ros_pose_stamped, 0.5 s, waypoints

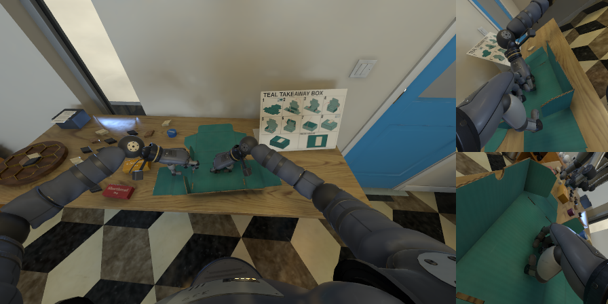R 533 -24 -5, 15 2 -99, 0 100 2, 6, tips 16 32 102, 18 63 103, 6 43 73, -10 41 65, -22 39 59. L 486 117 93, 3 -21 -98, -11 97 -21, 26, tips 16 -18 106, 16 -75 108, 6 -43 74, -10 -40 66, -22 -39 60. Base. Head -6 49. Camera 123 -9 615, 65 -7 -75, -11 -99 0
right_pose: {position: {x: 0.5326, y: -0.0240, z: -0.0048}, orientation: {x: 0.003, y: 0.997, z: 0.008, w: 0.073}}
right_gripper: {position: 0.0061}
right_thumb: {thumb_x: 0.0162, thumb_y: 0.0318, thumb_z: 0.1024}
right_index: {index_x: 0.0184, index_y: 0.0627, index_z: 0.1032}
right_middle: {middle_x: 0.0064, middle_y: 0.0430, middle_z: 0.0726}
right_ring: {ring_x: -0.0097, ring_y: 0.0405, ring_z: 0.0651}
right_little: {little_x: -0.0216, little_y: 0.0394, little_z: 0.0588}
left_pose: {position: {x: 0.4857, y: 0.1168, z: 0.0931}, orientation: {x: -0.055, y: 0.993, z: -0.104, w: 0.009}}
left_gripper: {position: 0.0261}
left_thumb: {thumb_x: 0.0164, thumb_y: -0.0182, thumb_z: 0.1065}
left_index: {index_x: 0.0164, index_y: -0.0754, index_z: 0.1078}
left_middle: {middle_x: 0.0061, middle_y: -0.0433, middle_z: 0.0743}
left_ring: {ring_x: -0.0099, ring_y: -0.0400, ring_z: 0.0663}
left_little: {little_x: -0.0215, little_y: -0.0390, little_z: 0.0597}
base: {forward: 0.0000, left: 0.0000, turn_left: 0.000}
head: {pan: -0.108, tilt: 0.857}

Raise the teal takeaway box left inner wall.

right_pose: {position: {x: 0.5306, y: -0.0289, z: -0.0237}, orientation: {x: 0.003, y: 0.998, z: 0.003, w: 0.065}}
right_gripper: {position: 0.0117}
right_thumb: {thumb_x: 0.0171, thumb_y: 0.0270, thumb_z: 0.1065}
right_index: {index_x: 0.0174, index_y: 0.0662, index_z: 0.1079}
right_middle: {middle_x: 0.0063, middle_y: 0.0432, middle_z: 0.0721}
right_ring: {ring_x: -0.0097, ring_y: 0.0406, ring_z: 0.0643}
right_little: {little_x: -0.0211, little_y: 0.0395, little_z: 0.0579}
left_pose: {position: {x: 0.5241, y: 0.2314, z: 0.0753}, orientation: {x: 0.005, y: 0.995, z: -0.100, w: -0.003}}
left_gripper: {position: 0.0175}
left_thumb: {thumb_x: 0.0166, thumb_y: -0.0233, thumb_z: 0.1065}
left_index: {index_x: 0.0170, index_y: -0.0670, index_z: 0.1078}
left_middle: {middle_x: 0.0061, middle_y: -0.0438, middle_z: 0.0744}
left_ring: {ring_x: -0.0101, ring_y: -0.0404, ring_z: 0.0660}
left_little: {little_x: -0.0210, little_y: -0.0391, little_z: 0.0601}
